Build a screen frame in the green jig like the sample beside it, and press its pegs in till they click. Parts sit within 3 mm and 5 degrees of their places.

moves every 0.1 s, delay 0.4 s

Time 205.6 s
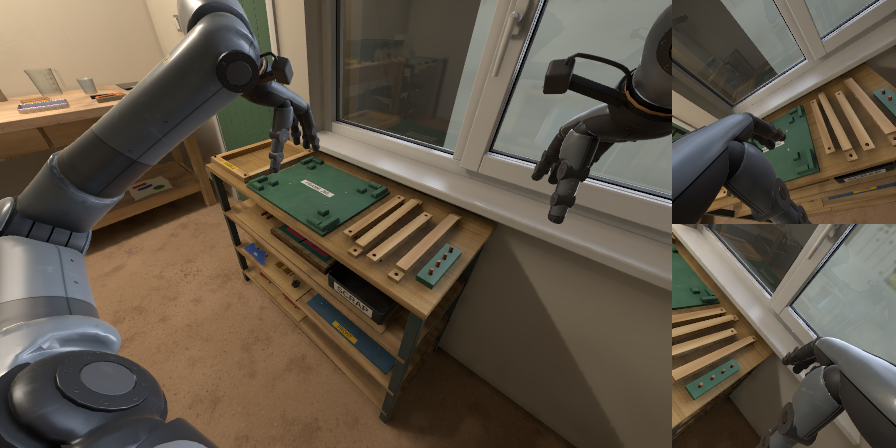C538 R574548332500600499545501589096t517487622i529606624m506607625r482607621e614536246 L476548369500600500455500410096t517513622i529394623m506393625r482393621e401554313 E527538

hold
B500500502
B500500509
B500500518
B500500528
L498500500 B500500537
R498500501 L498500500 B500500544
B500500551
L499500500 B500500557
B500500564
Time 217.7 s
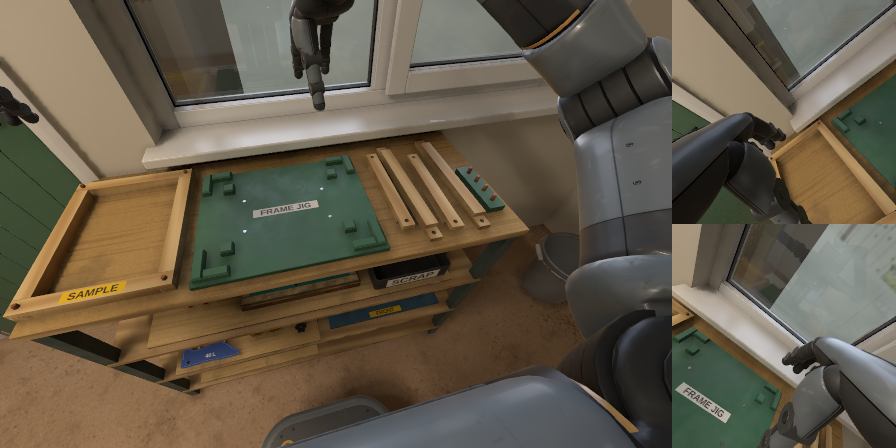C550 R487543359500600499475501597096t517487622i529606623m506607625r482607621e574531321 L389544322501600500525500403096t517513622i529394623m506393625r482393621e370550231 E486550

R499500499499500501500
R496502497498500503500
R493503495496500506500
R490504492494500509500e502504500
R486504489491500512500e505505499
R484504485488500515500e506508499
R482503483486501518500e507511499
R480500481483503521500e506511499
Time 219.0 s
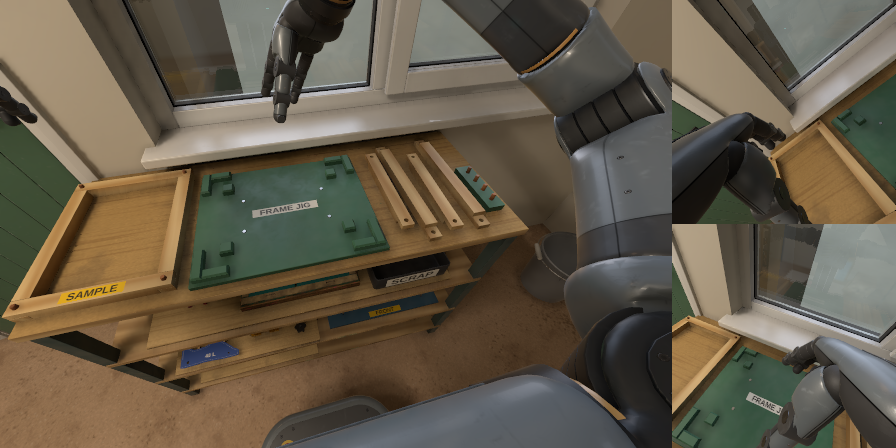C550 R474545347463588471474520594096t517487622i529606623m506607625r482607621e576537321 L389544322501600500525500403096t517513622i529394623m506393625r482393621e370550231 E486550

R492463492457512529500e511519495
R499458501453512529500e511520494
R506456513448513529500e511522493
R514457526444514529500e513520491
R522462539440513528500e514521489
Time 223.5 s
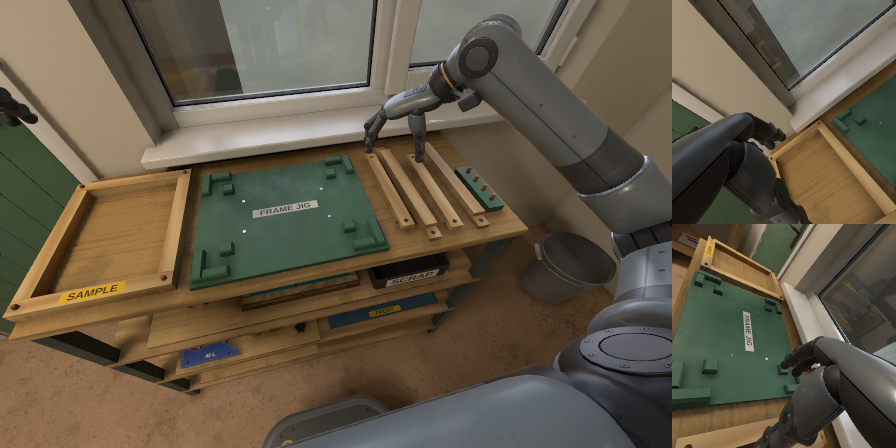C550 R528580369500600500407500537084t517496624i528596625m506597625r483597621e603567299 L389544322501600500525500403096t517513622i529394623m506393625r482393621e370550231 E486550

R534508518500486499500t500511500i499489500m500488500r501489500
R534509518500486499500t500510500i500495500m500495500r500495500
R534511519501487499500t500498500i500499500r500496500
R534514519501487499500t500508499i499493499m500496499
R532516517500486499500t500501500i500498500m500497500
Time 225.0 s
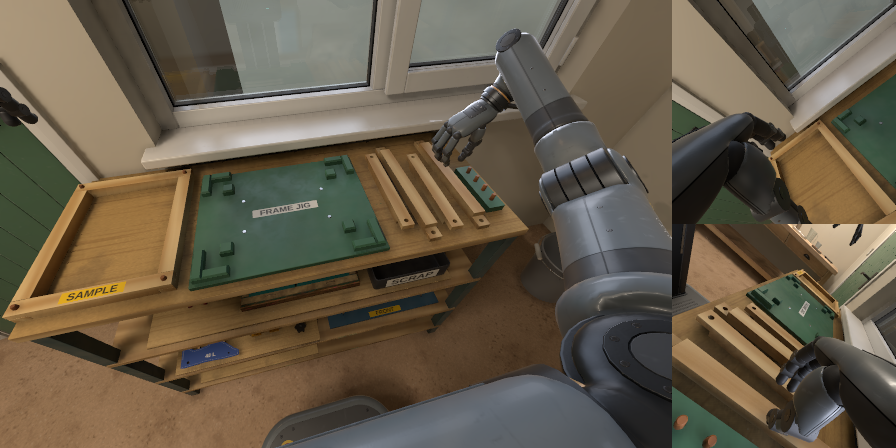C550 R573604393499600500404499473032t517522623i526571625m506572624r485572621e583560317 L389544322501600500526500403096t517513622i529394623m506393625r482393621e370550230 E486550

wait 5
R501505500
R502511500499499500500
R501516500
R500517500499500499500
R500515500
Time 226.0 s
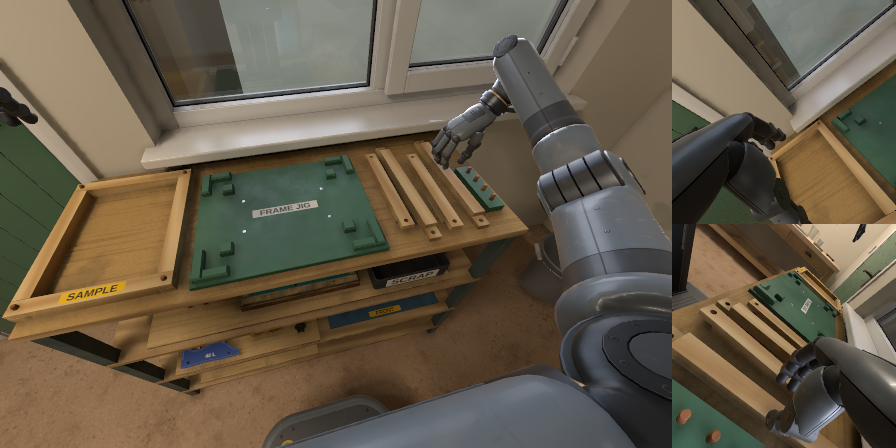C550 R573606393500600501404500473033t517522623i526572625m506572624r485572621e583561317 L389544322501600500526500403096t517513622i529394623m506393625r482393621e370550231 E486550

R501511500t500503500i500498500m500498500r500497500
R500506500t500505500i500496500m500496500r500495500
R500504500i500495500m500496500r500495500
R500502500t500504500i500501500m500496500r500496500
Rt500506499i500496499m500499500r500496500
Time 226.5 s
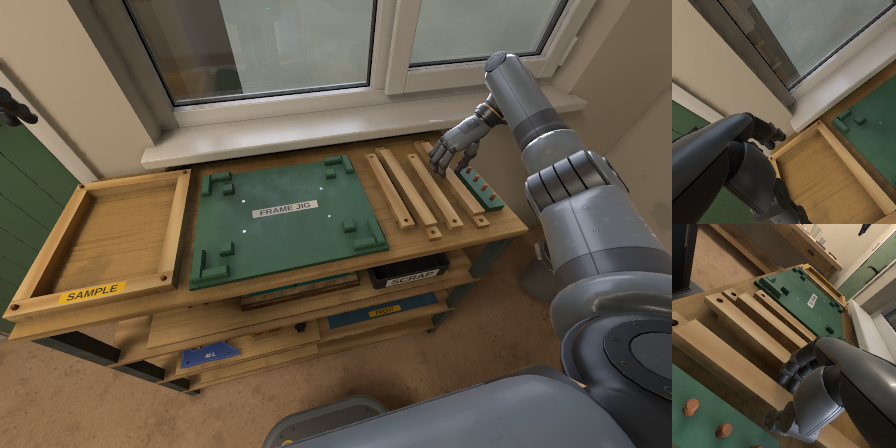C550 R574613393501600499404500472033t517522623i526572625m506572624r485572621e580562318 L389544322501600500526500403096t517513622i529394623m506393625r482393621e370550231 E486550

Rt502523492i499487496m500495498r500496499
Rt504538484i498478493m500490496r500494498
Rt505541480i498477491m500488495r501493498
Rt505541480i498475491
R500496500t505540482i498476492m500488496
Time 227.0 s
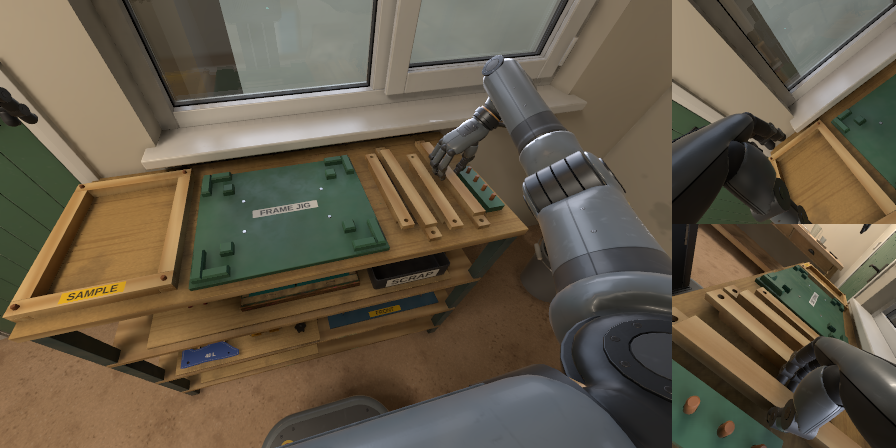C550 R574615393501600499404500472026t517525624i525569624m506568624r486567621e579562319 L389544322501600500525500403096t517513622i529394623m506393625r482393621e370550231 E486550

R500490499t505538483i498477492
R500481496t504535485i498479493m500489496
R500473492t503530488i499482494m500491497r500494498
R493470490500504500500t503526491i499484496m500493498r500495499e525502484
R479473490500511500500t502524492i499486496r500496499
R467482490500517501500t502522493i499487496m500494498
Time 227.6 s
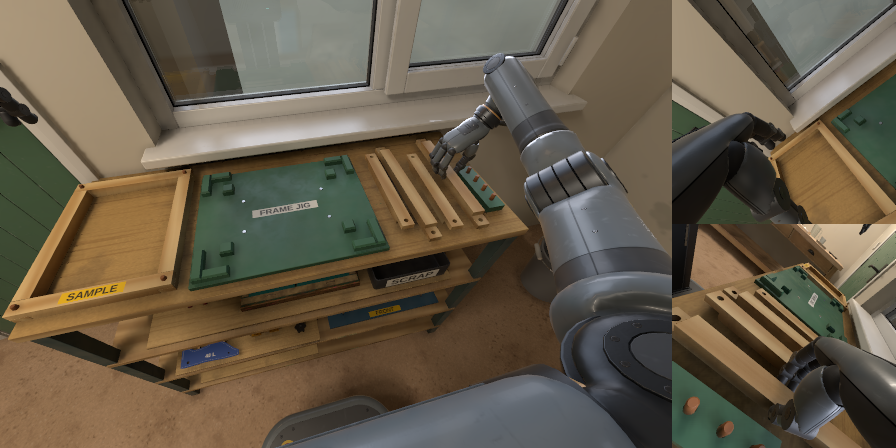C550 R574613393501600499404500472023t517528623i525568624m506568624r486566621e580562318 L389544322501600500526500403096t517513622i529394623m506393625r482393621e370550230 E486550

R460492492500518501500t501520494i499487497
R457498494500518501500i499488497
R456500496500518501500t502522493i499487496
R456500496500519501500t502524492
R455500496500519501500t502525492i499486496m500493498
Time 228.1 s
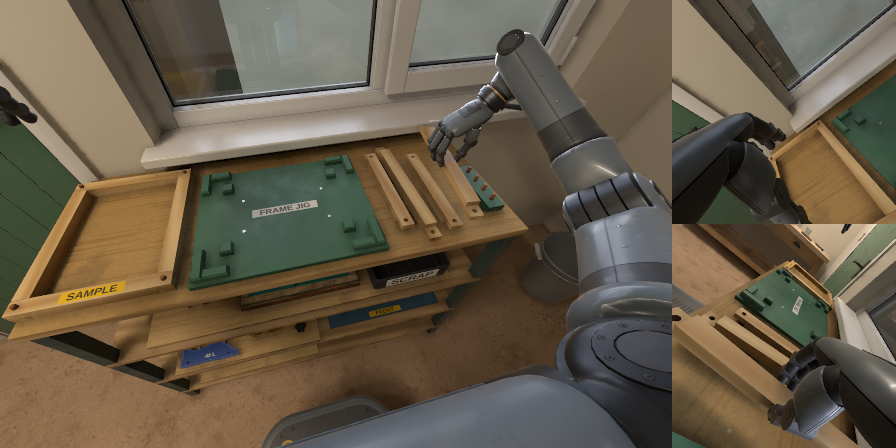C550 R566600388501600499401501486024t517527623i525568625m506568624r486566621e593566309 L389544322501600500525500403096t517513622i529394623m506393625r482393621e370550231 E486550

R456500495500518500500t503528490i499484495r500495498
R457499495500518500500t503529489i499483495m500492497
R457500495500518501500
R457500496500518501500i499484495r500496499
R457499498500518500500
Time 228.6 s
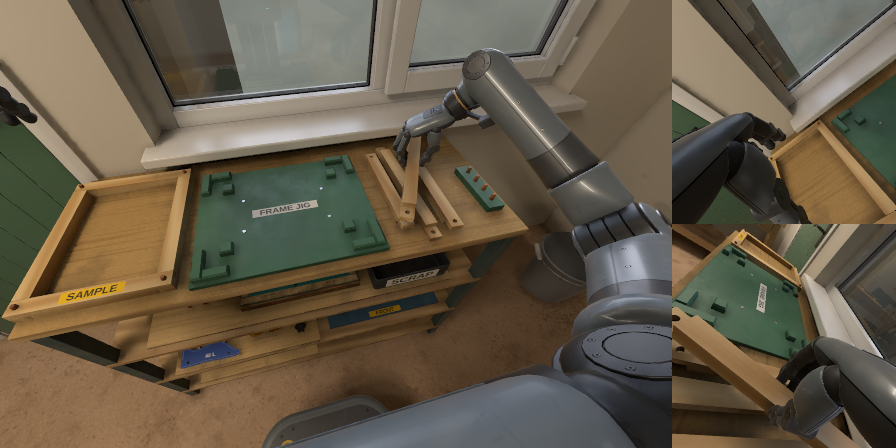C550 R542600386501600499402501521024t517527623i525568625m506568624r486566621e596572304 L389544322501600500525500403096t517513622i529394623m506393625r482393621e370550231 E486550

R457499500501518500500
R456499502501518501500t502527490
R457500503500518501500
R457499504500519500500t502526491i499485495m500493497
R458500505500519500500
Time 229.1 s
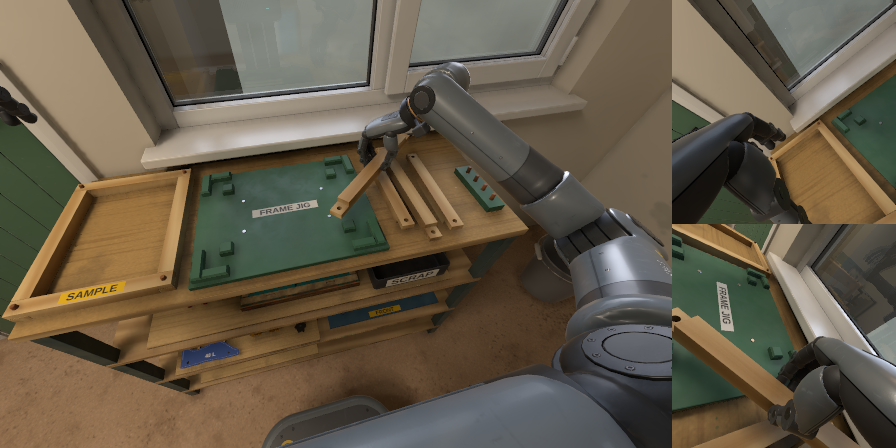C550 R519600383501600499415502552024t517527623i525568625m506567624r486566621e592576305 L389544322501600500526500403096t517513622i529394623m506393625r482393621e370550231 E486550

R458499507500518500500
R458500508500518500500
R458500508501518500500t503527491i499484496
R457500508501518500500t503528490i499484495
R458499508500516500500
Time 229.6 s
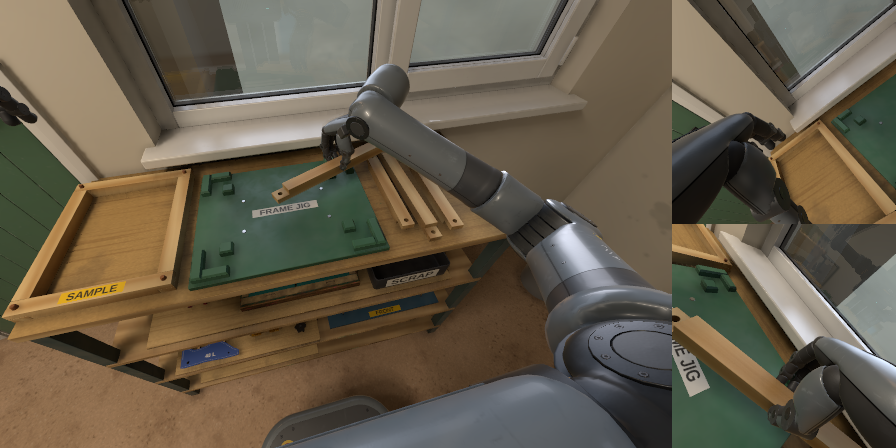C550 R496600385501600499438501578024t517527623i525568624m506567624r486566621e578579313 L389544322500600500526500403096t517513622i529394623m506393625r482393621e370550231 E486550

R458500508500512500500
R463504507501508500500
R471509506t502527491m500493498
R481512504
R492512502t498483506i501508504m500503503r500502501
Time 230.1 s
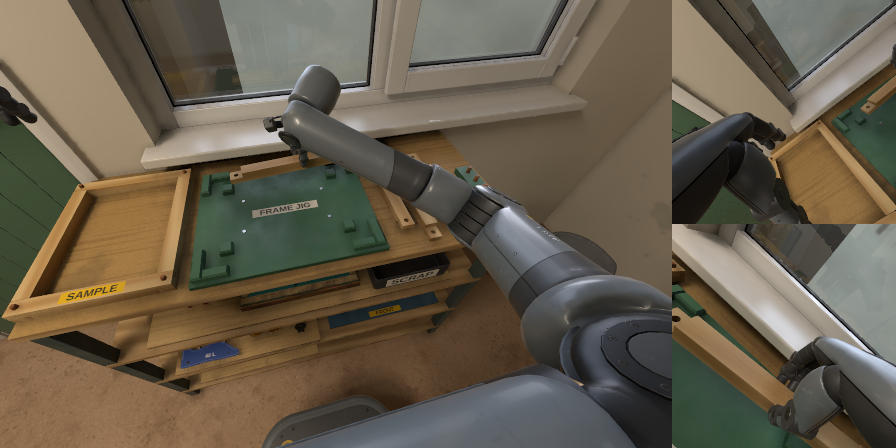C550 R473600389501600499466501594024t517527623i525568624m506568624r486566621e554578320 L389544322500600500526500403096t517513622i529394623m506393625r482393621e370550231 E486550

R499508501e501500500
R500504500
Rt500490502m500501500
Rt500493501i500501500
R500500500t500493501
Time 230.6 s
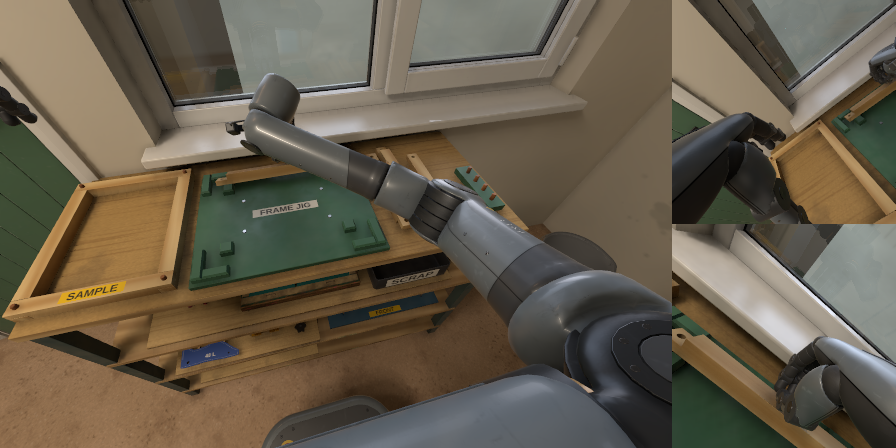C550 R459604392501600500473501596000t518545619i525558622m506562623r486563620e540576321 L389544322501600500526500403096t517513622i529394623m506393625r482393621e370550231 E486550

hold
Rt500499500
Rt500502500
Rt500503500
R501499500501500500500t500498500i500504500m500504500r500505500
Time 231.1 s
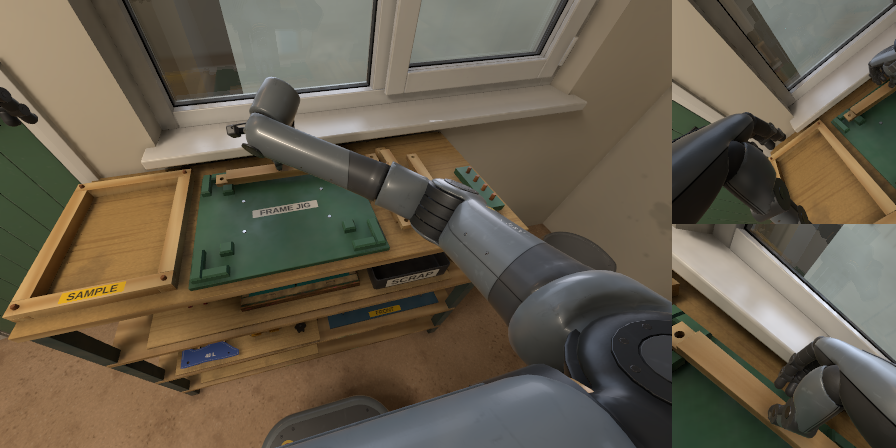C550 R459605392501600500472501596021t517527624i525565625m506565624r486565621e541575321 L389544322501600500525500403096t517513622i529394623m506393625r482393621e370550231 E486550

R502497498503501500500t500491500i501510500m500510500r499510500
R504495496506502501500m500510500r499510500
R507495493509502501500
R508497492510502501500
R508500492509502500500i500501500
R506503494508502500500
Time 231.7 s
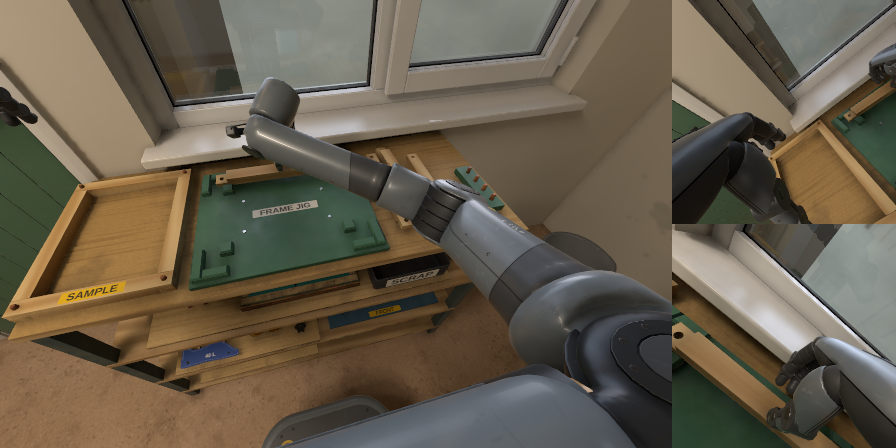C550 R459604392500600503473497596033t517522624i526571625m506571624r485572621e542576321 L389544322501600500525500403096t517513622i529394623m506393625r482393621e370550231 E486550

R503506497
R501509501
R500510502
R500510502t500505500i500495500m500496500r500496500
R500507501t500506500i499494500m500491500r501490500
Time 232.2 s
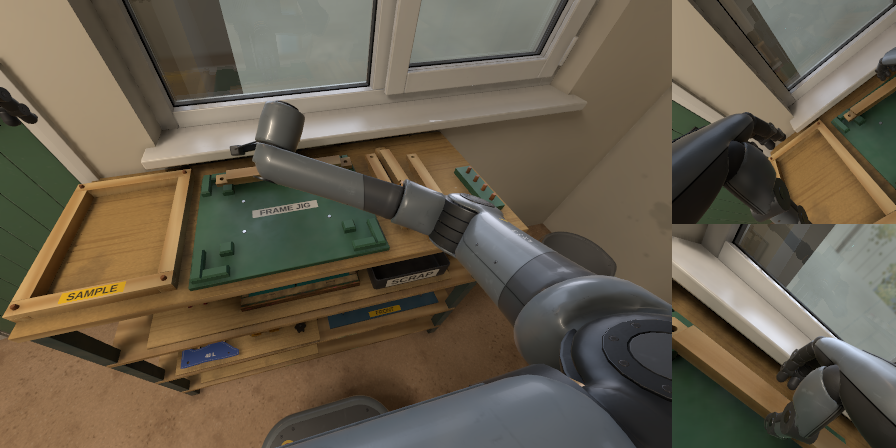C550 R463603389499598519477481595041t517518624i526575625m506576624r485576621e549581319 L389544322501600500525500403096t517513622i529394623m506393625r482393621e370550231 E486550

R500503501i499494500m500490500r500495500
Rt500505500i499494500m500495500r501494500
Rt500505500i500499500m500501500
Rt500503499i500497499m500498499r501494500
Rt502519494i499488496m500493497r500495499
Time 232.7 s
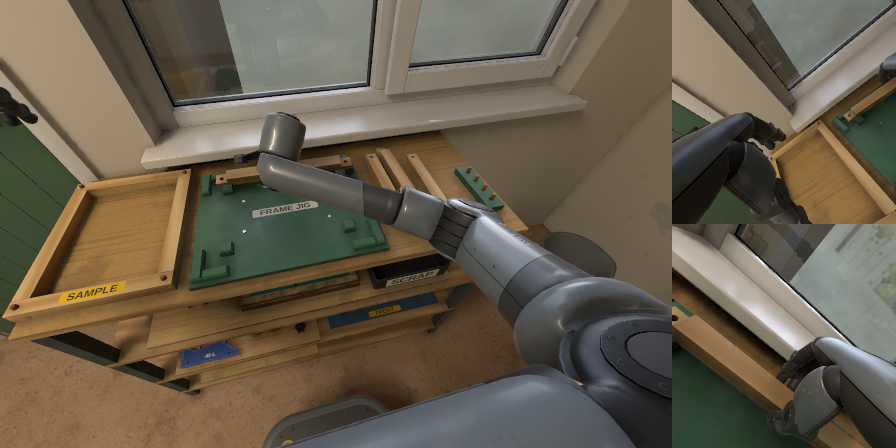C550 R463608389500598519477481595031t517523624i526571625m506570625r485570621e549583318 L389544322501600500525500403096t517513622i529394623m506393625r482393621e370550231 E486550

R501499500t504532487i498480493m500488496r500494498
R501495500t504538484i498478493m500488496r500493498
R500490500499500500500t504538484i498478492m500488496
R497487502494499500500t504536485r500494498
R494489504489498500500t504534486i498480493m500489496
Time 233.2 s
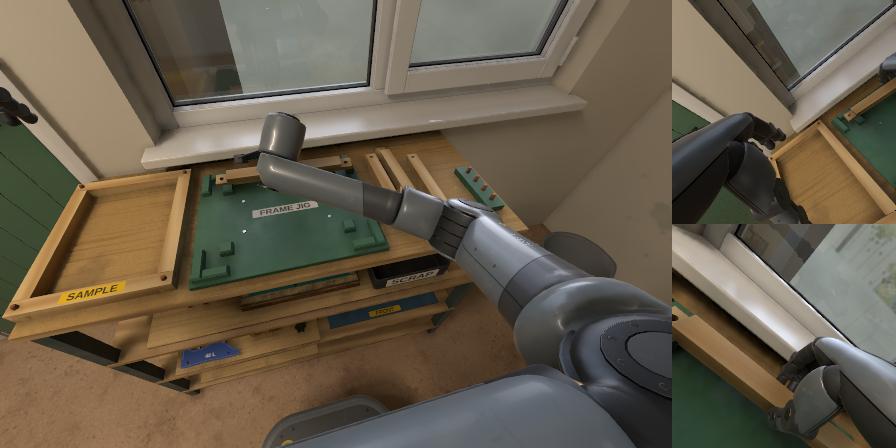C550 R463608390500598519477481595025t517525623i525567624m506567624r486565621e549583318 L389544322501600500526500403096t517513622i529394623m506393625r482393621e370550231 E486550

R490494506487497499500t503529489i499483494m500491497r500495498
R489500506488497499500t502524492i499486496m500493498r500496499
R492503504493498500500t502521494i499488497m500494498r500497499
R497504502t501518495i499490497
Rt501516495m500495498r500497499
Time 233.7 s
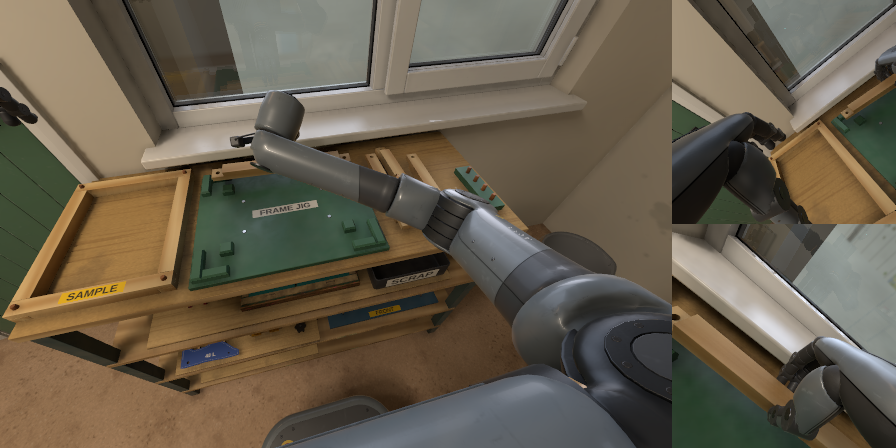C550 R461604391500600508475492596024t517526623i525567625m506566624r486565621e546579320 L389544322501600500526500403096t517513622i529394623m506393625r482393621e370550231 E486550

Rt501516496i499491498
Rt501519495i499490497
Rt502525492i499487496m500493498
R500500500500499500500t502526492i499486496
R500502501500498500500
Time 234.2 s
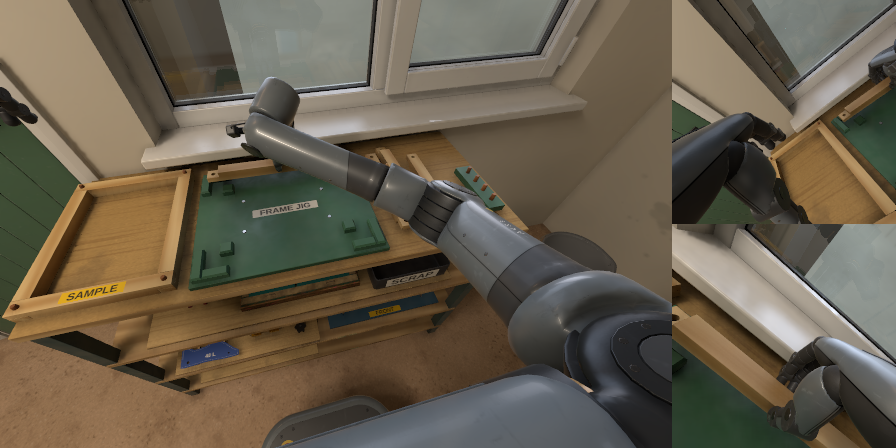C550 R458605392500600499472501596025t517525623i525567624m506566624r486565621e540576321 L389544322501600500526500403096t517513622i529394623m506393625r482393621e370550231 E486550

R500504502500498500500
R500505501
R499505500t502524493i499487496
R500505500
R500505500
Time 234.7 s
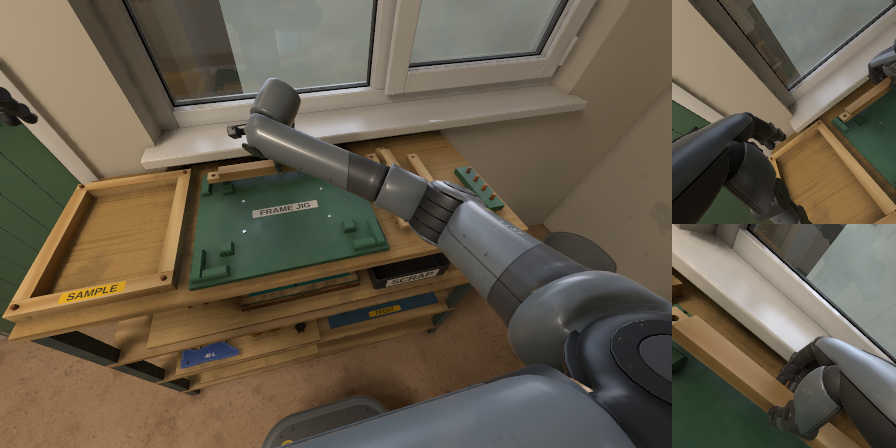C550 R458606392500600499471501596024t517526623i525567625m506566624r486565621e540576321 L389544322501600500526500403096t517513622i529394623m506393625r482393621e370550231 E486550

R500505500t502522493i499488496
R500505500e502499501
R500505500
R501505500
R500505500t502524492i499487496
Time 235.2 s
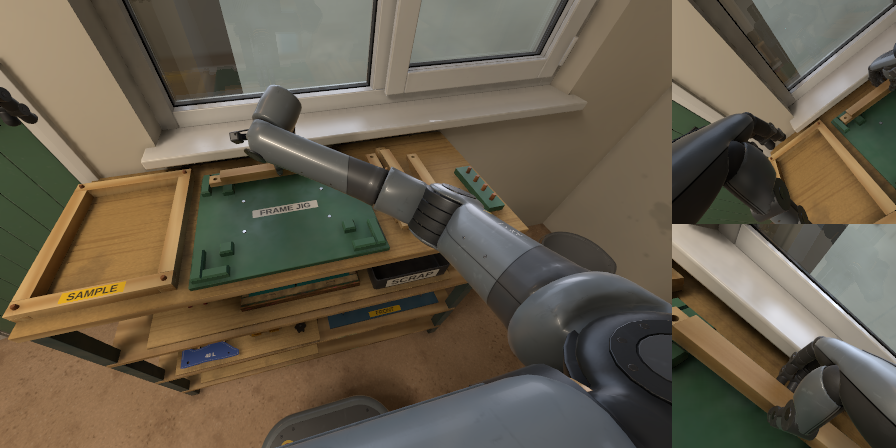C550 R458609392500600499470501595024t517526623i525567625m506566624r486565621e540577320 L389544322501600500525500403096t517513622i529394623m506393625r482393621e370550231 E486550

R500505500
R500504500
hold
hold
hold
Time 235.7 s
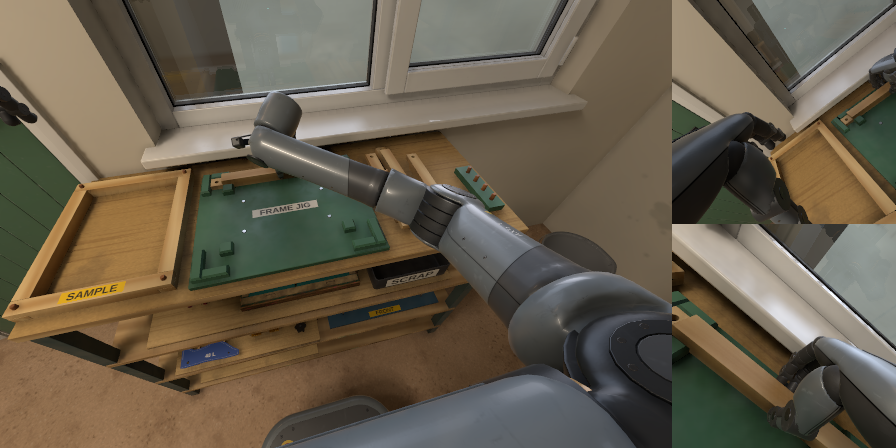C550 R458612392500600499470501595024t517525623i525567624m506566624r486565621e541577320 L389544322501600500525500403096t517513622i529394623m506393625r482393621e370550231 E486550

R500502500499500500500t501513497i500493498m500496499r500498499
R500501500t500501500i500499500m500499500r500500501
R500500500t500499500i500501500m500501500r500501500
R500498499t500499500i500502500m500502500r500502500
R501494499t500499500i500502500m500502500r500503499
R501488500500499500500t500498500i500503500m500503500r500503500
R503481500500497500500t500497500r500503500
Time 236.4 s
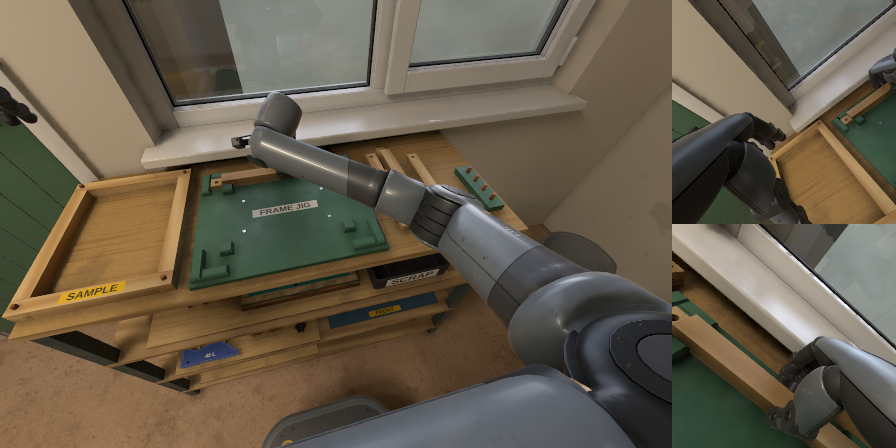C550 R458612393500600499470501595025t517525623i525567624m506566625r486566621e541577320 L389544322501600500526500403096t517513622i529394623m506393625r482393621e370550231 E486550

R506478499500494500500t500498500m500503500r500504500
R515481498500489500500
R525487497500484500500
R531493497500482500500t500501500
R533498497500482501500
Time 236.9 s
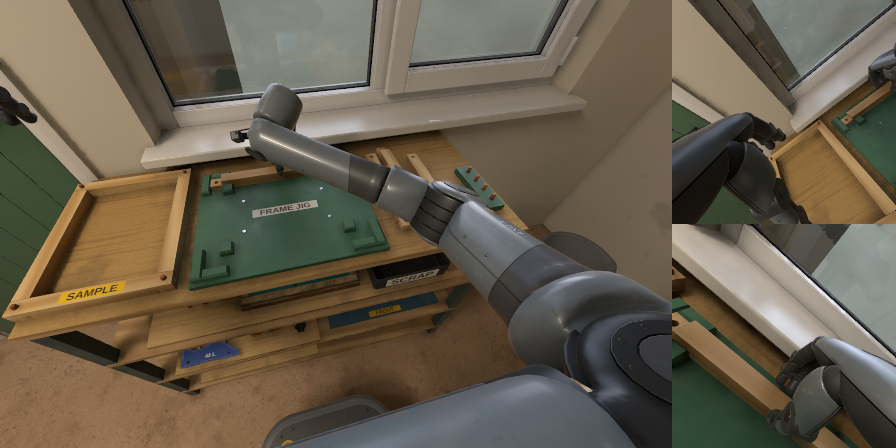C550 R459607392500600499468501595032t517522623i526571625m506570625r485569621e541576321 L389544322501600500525500403096t517513622i529394623m506393625r482393621e370550231 E486550

R533500496500482500500
R534500496500482500500
R533500496499482500500
R533500497499482500500e528495494
R533500497500481500500
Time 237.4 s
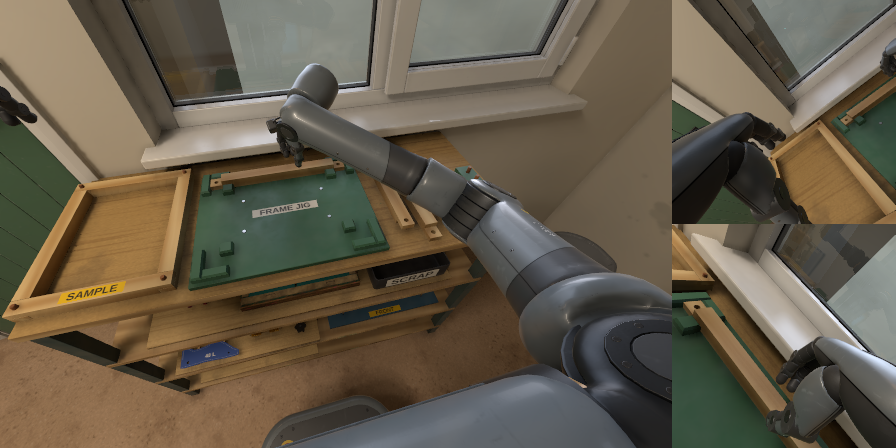C550 R471601391500600499443501582034t517521623i526572625m506572625r485572621e556576321 L389544322501600500525500403096t517513622i529394623m506393625r482393621e370550231 E486550

R534500496500481500500
R533499496500482500500
R533500497499482500500
R533500497499482500500
R534500497500482500500
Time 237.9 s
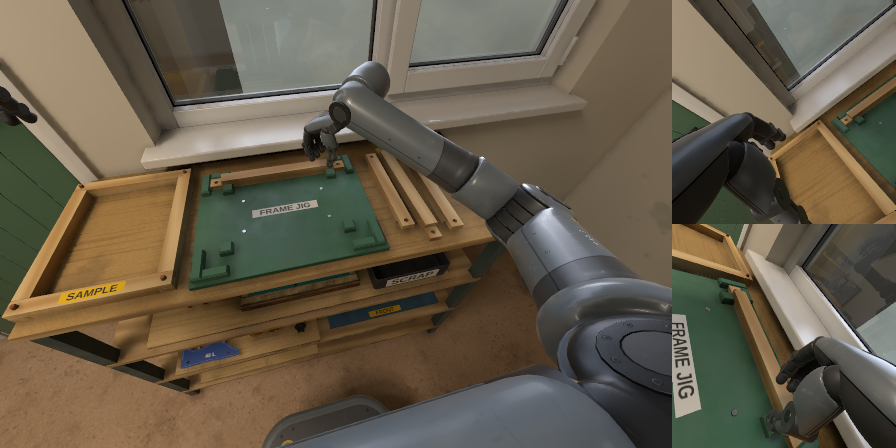C550 R489601389500600499419501558033t517522623i526572625m506572625r485572621e573576317 L389544322501600500525500403096t517513622i529394623m506393625r482393621e370550231 E486550

R534500496500481500500
R533500496500481499500
R533500497500482499500
R533500497500482500500
R533500496500482500500
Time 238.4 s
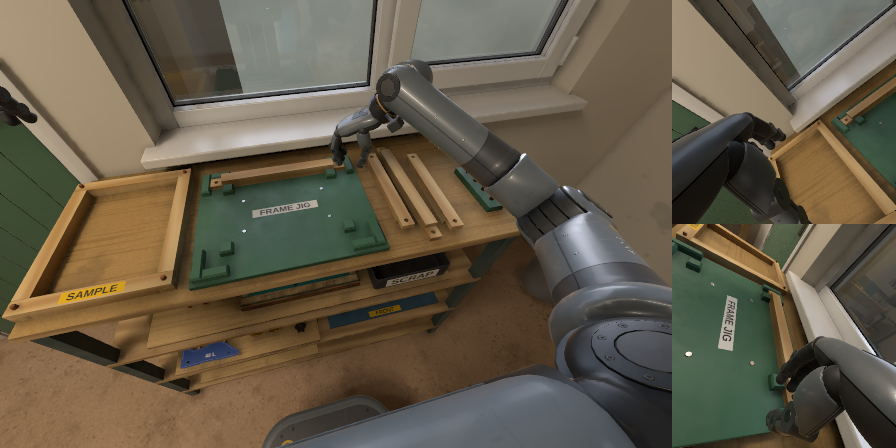C550 R508601387500600499404500528033t517522623i526572625m506572625r485572621e582574313 L389544322501600500525500403096t517513622i529394623m506393625r482393621e370550231 E486550

R533500496500482499500
R532501497499482499500
R530503497499484500500
R526507497500490500500
R523511498500496499500
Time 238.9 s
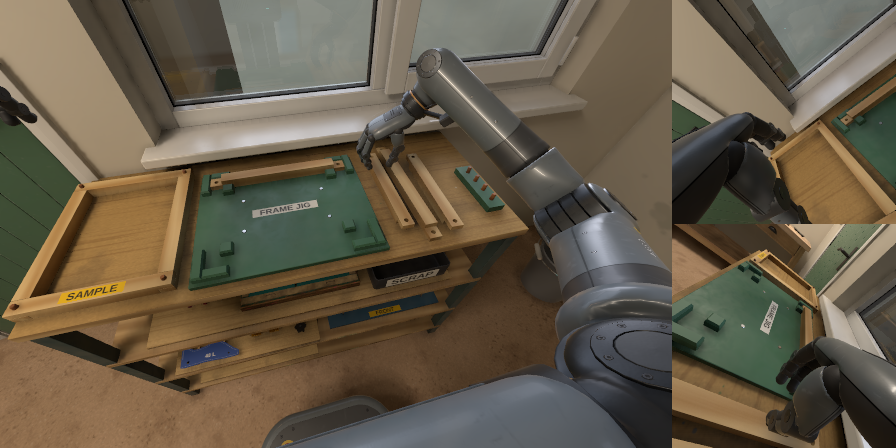C550 R526601385500600500400500493033t517522623i526572625m506572625r485572621e586571312 L389544322501600500525500403096t517513622i529394623m506393625r482393621e370550231 E486550

R514511498
R506510499
R501506500
hold
hold
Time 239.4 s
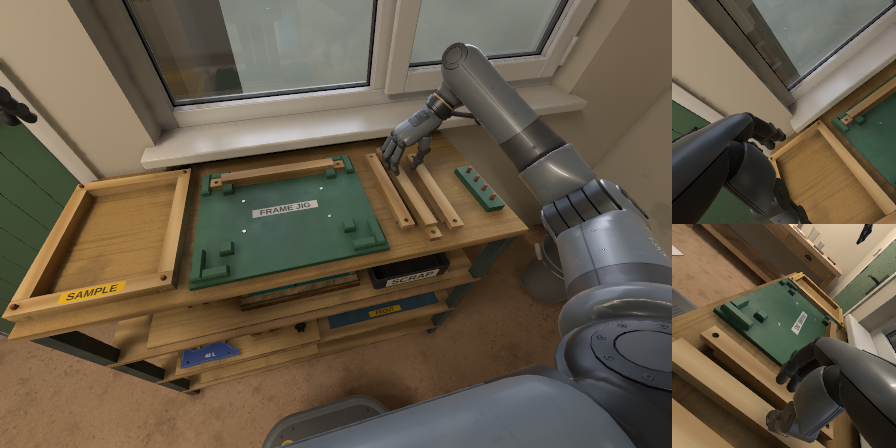C550 R541604384500600499404500471033t517522623i526572625m506572625r485572621e588569312 L389544322501600500525500403096t517513622i529394623m506393625r482393621e370550231 E486550

hold
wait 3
R499500500
hold
hold
hold
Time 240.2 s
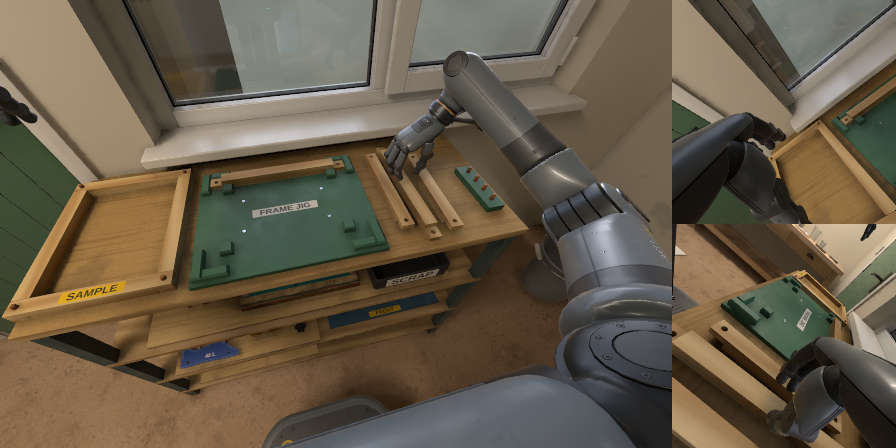C550 R542607384501600499404500471033t517522623i526572625m506572625r485572621e588570311 L389544322501600500525500403096t517513622i529394623m506393625r482393621e370550231 E486550

R501504501
R502509501
R501511500
R501510500
R500507500
R501504500
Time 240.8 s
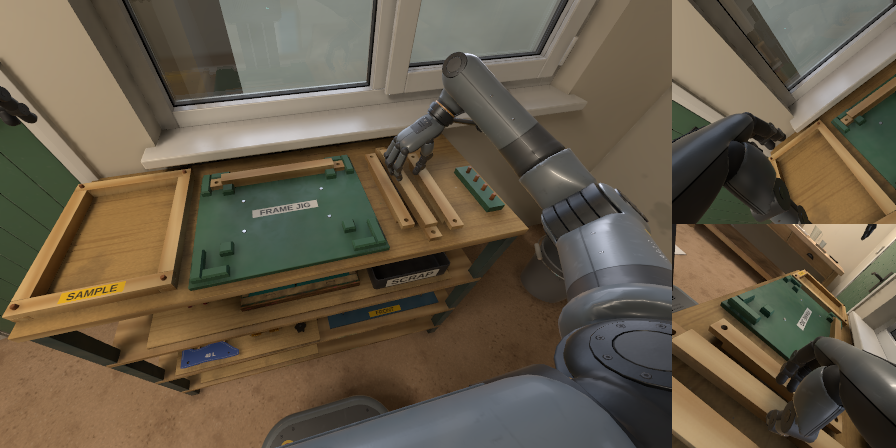C550 R542608384501600499404500471033t517522623i526572625m506572625r485572621e588570311 L389544322501600500526500403096t517513622i529394623m506393625r482393621e370550231 E486550

R504502501
R508501501
R509500502
R508501502
R504504501
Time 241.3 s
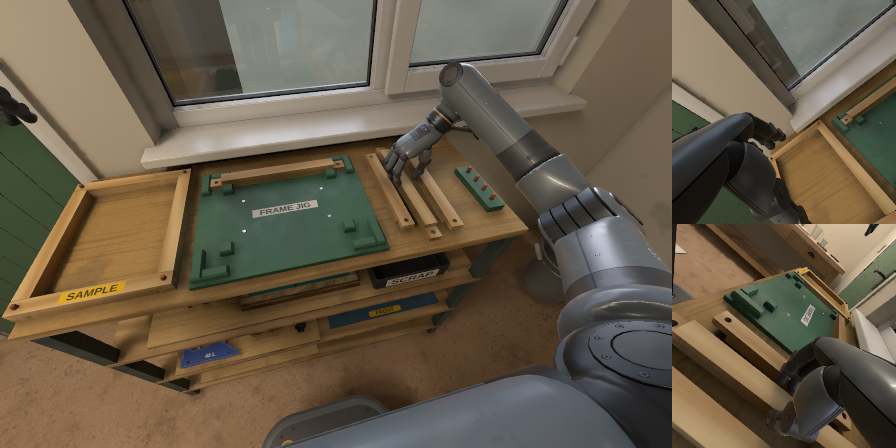C550 R543612384501600499404500471033t517522623i526572625m506572625r485572621e587572311 L389544322501600500526500403096t517513622i529394623m506393625r482393621e370550231 E486550

R501508500t500503500r500497500
R500508500t500505500r500495500
Re501498499
R500500500t500504500r500501500
Rt501514496i499491498m500495498r500498499
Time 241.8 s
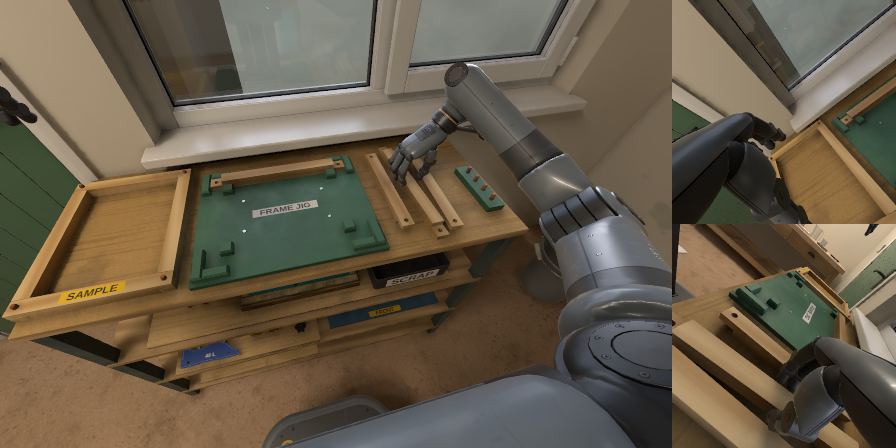C550 R546613385500600499404500471033t517522623i526572625m506572625r485572621e588571311 L389544322501600500526500403096t517513622i529394623m506393625r482393621e370550231 E486550

Rt503529489i499482495m500490497r500495499
Rt505539481i498476492m500487496r500493498
hold
R500493500t505538482i498475492m500487496
R500485499
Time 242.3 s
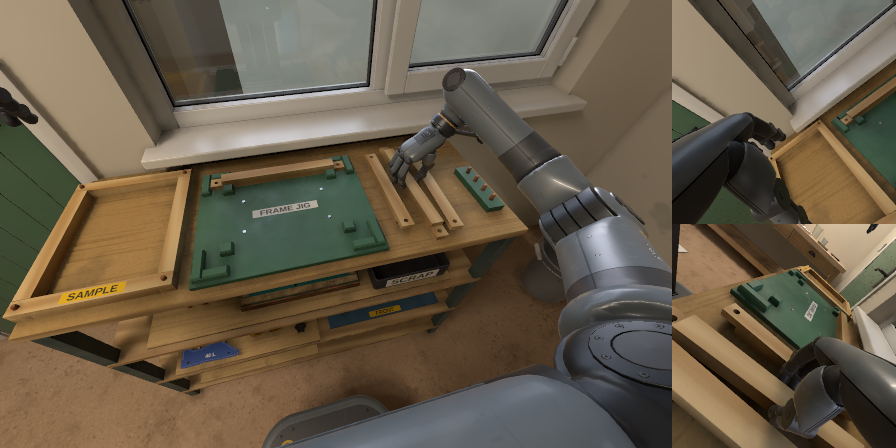C550 R546615385501600499404500471025t517528623i526570624m506571624r485570621e588572311 L389544322501600500526500403096t517513622i529394623m506393625r482393621e370550231 E486550

R499476497500502500500t505537482
R497472494500505500500t504535483i498478492m500489496
R490472491500511500500t504532486i498480493r500495499
R482478488500516500500t503529488i498481494m500491497r500496499
R476487485500519500500t503528489i499482495
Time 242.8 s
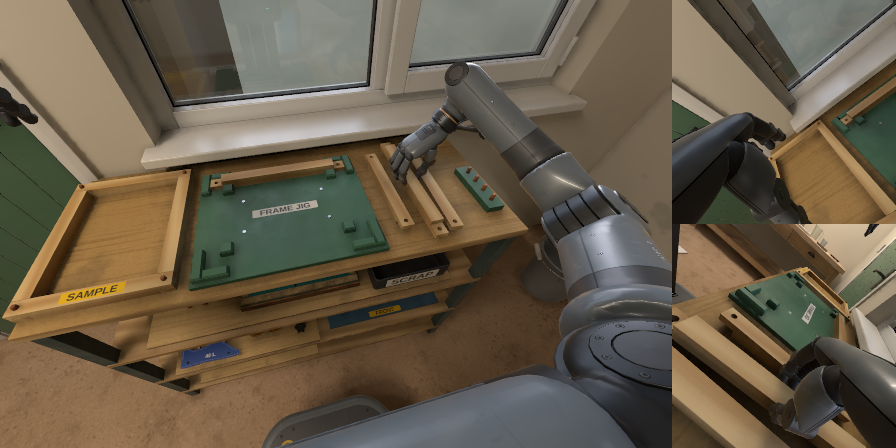C550 R546611385501600499404500471023t517530623i526570625m506569624r485569621e588571311 L389544322501600500525500403096t517513622i529394623m506393625r482393621e370550230 E486550

R472495481500519500500i499483495
R470499479500519501500t503527489e517503482
R471500478500519501500t503527490m500492498
R471500478500519500500
R470500478500519500500t503528489m500491497
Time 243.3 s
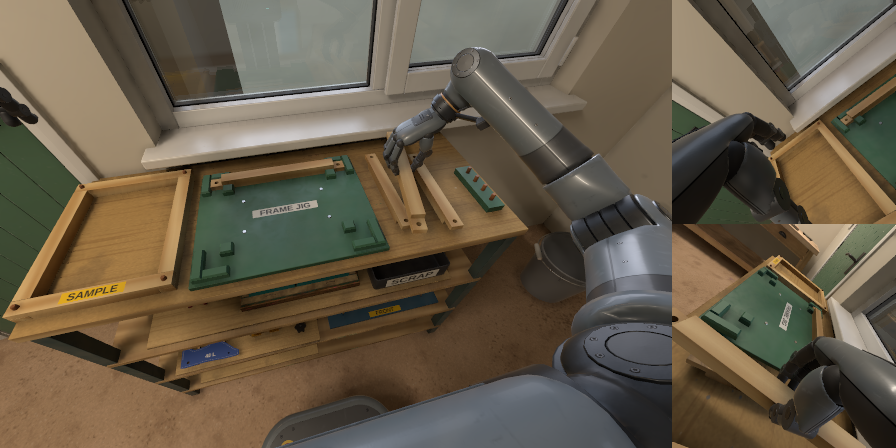C550 R538600379501600499400501497024t517529623i526570625m506569624r485569621e595570306 L389544322501600500525500403096t517513622i529394623m506393625r482393621e370550231 E486550

R471500478500519501500
R471500478500519501500
R471500479500519501500
R471500479499519500500
R471500479499519500500
